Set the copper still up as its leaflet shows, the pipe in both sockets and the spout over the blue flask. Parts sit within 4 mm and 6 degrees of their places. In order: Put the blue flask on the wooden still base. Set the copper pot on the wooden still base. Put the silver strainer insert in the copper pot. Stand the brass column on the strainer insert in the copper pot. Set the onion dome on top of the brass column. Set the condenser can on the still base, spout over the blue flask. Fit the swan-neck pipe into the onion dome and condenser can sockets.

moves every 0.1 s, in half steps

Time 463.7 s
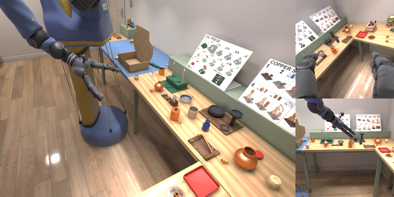C536 R454609431584552487464536414152t500408677i515590678m485590678e337463448

R500498502
B500499500
B500495500
B500491501
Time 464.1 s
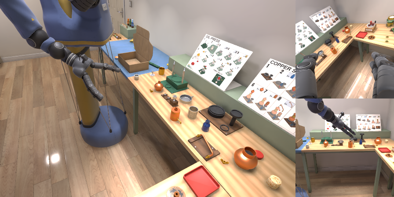C536 R454609430584552487464536414152t500408677i515590678m485590678e337463447

B500486501
B500481501
B499477501
B499473501
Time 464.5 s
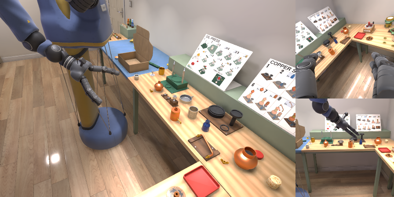C536 R454609421584552488465536414152t500408677i515590678m485590678e337464439

R501496504 B499469502
B500466502
B500463502
B499460502
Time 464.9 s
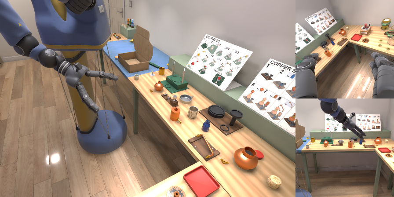C536 R454609409584552488465536414152t500408677i515590678m485590678e337463425

B499458502
B499457502
B499456502
B499456502
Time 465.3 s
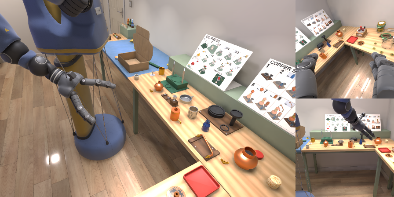C536 R454609389584552489466536413152t500408677i515590678m485590678e336463407

B500455502
B500456503
B499457503
B499459502
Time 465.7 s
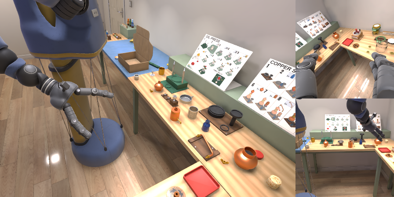C536 R455609371584553489466536413152t500408677i515590678m485590678e337463388

B500461502
B500464502
B499467502
B499470501
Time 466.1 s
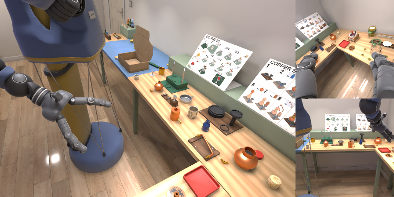C536 R455609357585552490467536413152t500408677i515590678m485590678e337463372

B499474501
B500478501
B500483501
B500487501
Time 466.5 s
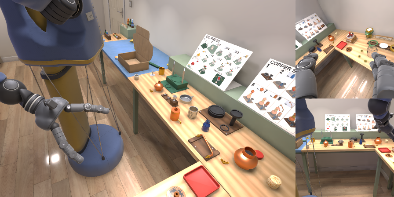C536 R455609348585552490467536413152t500408677i515590678m485590678e337463363

B500492501
hold
hold
hold
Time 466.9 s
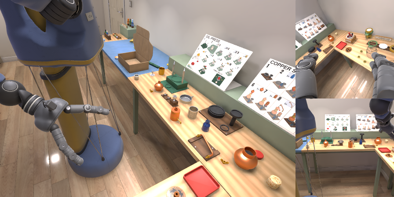C536 R455609347585552490467536413152t500408677i515590678m485590678e337463361

R516506512508504501500t500508500i500492500m500492500
R534516523520510499500t500512500i500488500m500488500
R557528540532516499500t500511500i500489500m500489500
R575536553543522501500t500509499i500490499m500490499
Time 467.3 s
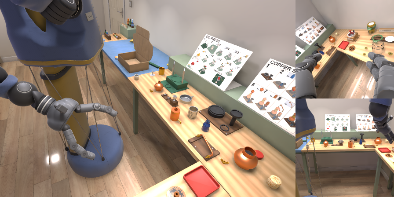C536 R464613353584553492460551424136t500420677i515578679m485578679e340468356

R586544561547524503500t500507499i500489499m500489499
R593546564549524504500t500506500i500489500m500489500
R597546564549524504500t500506500i500488500m500488500e564578443
R597546564548524507500t500507500i500487500m500487500e567582447
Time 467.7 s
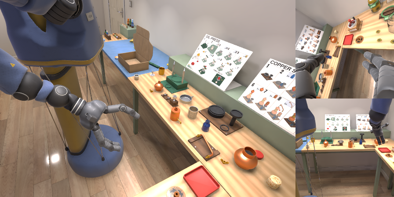C536 R484624365582557497448572455115t500428677i515565678m485565678e353482344

R597546562546524509500t500508500i500488500m500488500e571584450
R596546560544524511500t500508500i500488500m500488500e576584456
R598546560542526512500t500508500i500488500m500488500e579588459
R601544561541526514500t500509500i500488500m500488500e582594465
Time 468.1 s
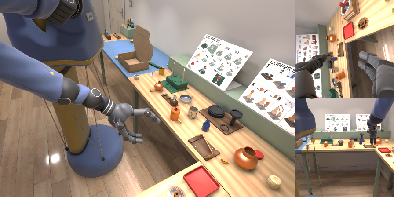C536 R505635378577563503437577490091t500437677i515550678m485550678e368501334

R601542561539526514500t500509500i500488500m500488500
R600542559539528516500t500510500i500495500m500495500
R599542562539530516500t500510500i500495500m500495500
R599540562537530518500t500511500i500496500m500496500
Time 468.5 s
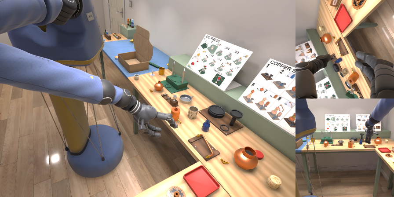C536 R524644388572569506431570521073t500447677i515543678m485543678e387521328

R599538562536532521500t500512500
R601536561534534521500t500504500i500496500m500496500
R601534563532538521500t500514498i500487498m500487498
R597532566530540524500t500503500i500498500m500498500
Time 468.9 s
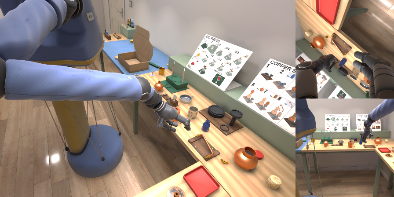C536 R549653402562578509433547558051t500461676i515534677m485534677e411543329

R597528566530542524500i500502500m500502500e635582536
R595526566528542522500
R589520567524544523500
R583520568522546523500
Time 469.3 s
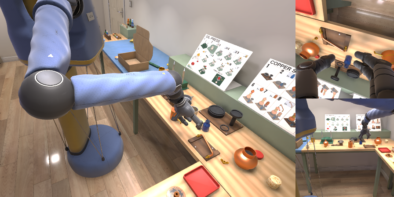C536 R566659414552585509446525581056t500460677i515538678m485538678e439559337

R581514566519548521500
R575512565518548522500
R566506559515546520500
R555500552513542516500
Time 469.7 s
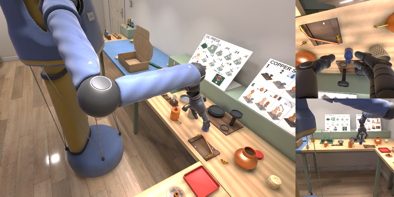C536 R582663427541591506475505597056t500460677i515538678m485538678e465570351

R536500539508532511500
R522496527503520508500
R508496513501510504500
hold
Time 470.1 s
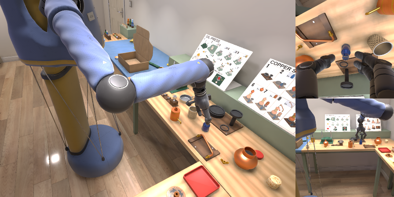C536 R588663433536593503491500600056t500460677i515539678m485539678e475573359

hold
hold
hold
hold
R498494502
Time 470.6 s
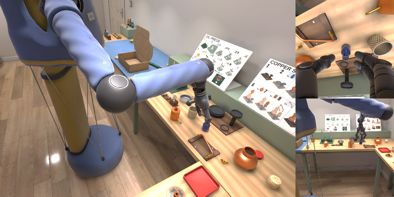C536 R588663433536593503491500600056t500460677i515539678m485539678e476573359

hold
hold
hold
R505512505502500500500
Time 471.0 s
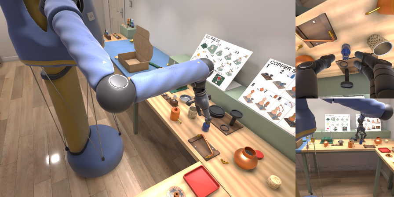C536 R588663433536593503491500600056t500460677i515539678m485539678e476573359

R513530508e508512511
R517544507
R519548505t500503500i500498500m500498500
R517548505t500504499i500497500m500497500
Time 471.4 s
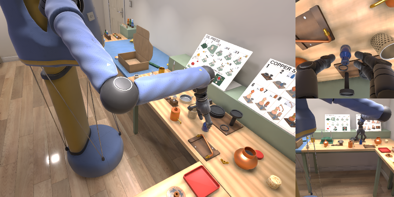C536 R593673434535593504491499600055t500461677i515538678m485538678e477576362

R515540504t500503500
R510530502t500501500i500500501m500500501
R507520503t500505499i500497499m500497499
R501510504t500502500i500497500m500497500
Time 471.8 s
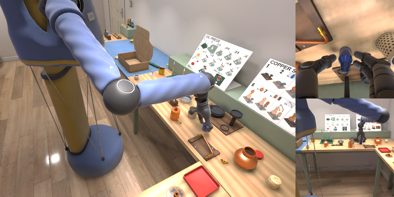C536 R595679434536593504491499600048t500465676i515536678m485536678e479580364

Rt500505499i500496499m500496499
Rt500500501i500498501m500498501
Rt500503500i500498500m500498500
Rt500502501i500498501m500498501
Rt500504500i500495500m500495500
Rt500504500i500495500m500495500
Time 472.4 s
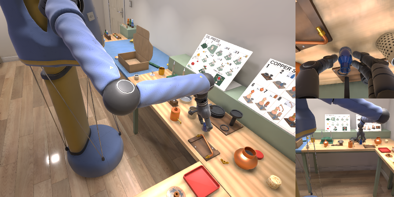C536 R595680434536593504491499600040t500469677i515531678m485531678e479580364

Rt500505500i500494500m500494500
Rt500501500i500495500m500495500
Rt500504499i500497499m500497499
Rt500510497i500493498m500493498
Rt500516494i500490496m500490496
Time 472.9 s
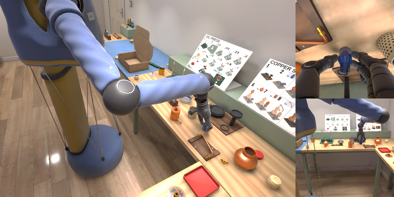C536 R595680434536593504491499600035t500470677i515528678m485528678e479580364

Rt500515495
Rt500515495i500488496m500488496
Ri500488497m500488497
hold
hold
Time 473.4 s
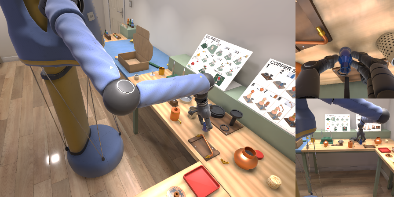C536 R595680434536593504491499600033t500472676i515527678m485527678e479580364

R507476503
R517452505500498500500
R542430510500488502500
R570426509500478502500
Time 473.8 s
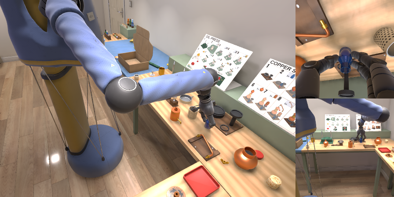C536 R599672435536593505487499599033t500472676i515527678m485527678e482577365

R598444503499472504500
R611476499499470504500e579472565
R598506503498474502500e571486568
R574524509498482500500
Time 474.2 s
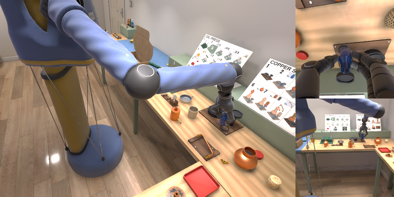C536 R621666435531594512468498595033t500472676i515527678m485527678e496572377

R540530508500490500500
R514524502
R500514498
hold
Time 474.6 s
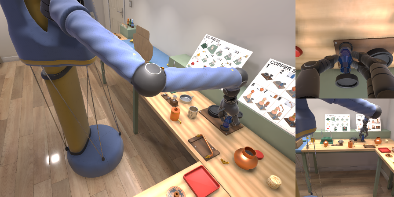C536 R626672435530594514463498593033t500472676i515527678m485527678e500573382

hold
hold
R498498502
R496502503
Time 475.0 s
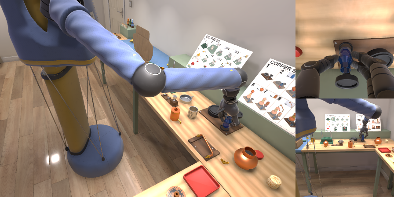C536 R626673435530594514463498593033t500472676i515527678m485527678e500574382

R496506503
R496508501
R498508500
R498508502
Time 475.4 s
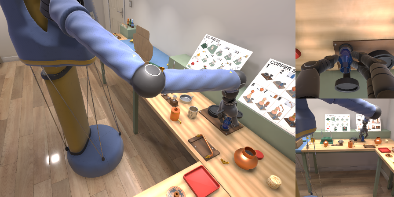C536 R626675435530594514464498593033t500472676i515527678m485527678e500575383

R496506503
R496506503
R496508503
R498508502
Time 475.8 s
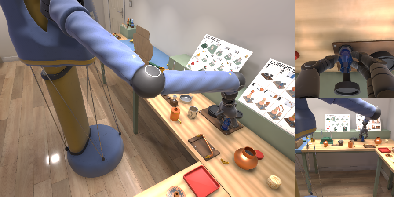C536 R626677435530594514464498593033t500472676i515527678m485527678e500576383

R498508502
R498496502
hold
hold
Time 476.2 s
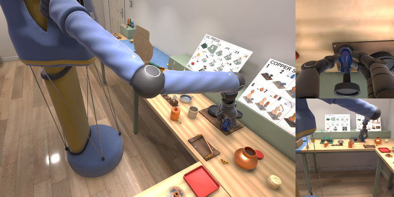C536 R626677435531594514464498593033t500472676i515527678m485527678e500576383

hold
R496496501
hold
Rt500511497i500491498m500491498
Rt500504499i500497499m500497499
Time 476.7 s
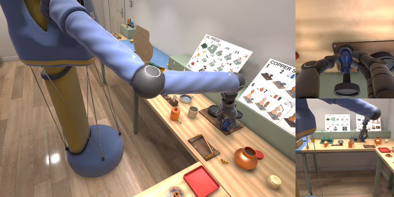C536 R626677435530594514464498593033t500472676i515527678m485528678e500576383

Rt500499500i500501500m500501500
Rt500498500i500502500m500502500
Rt500497500i500503500m500503500
Rt500497500i500503500m500503500
hold
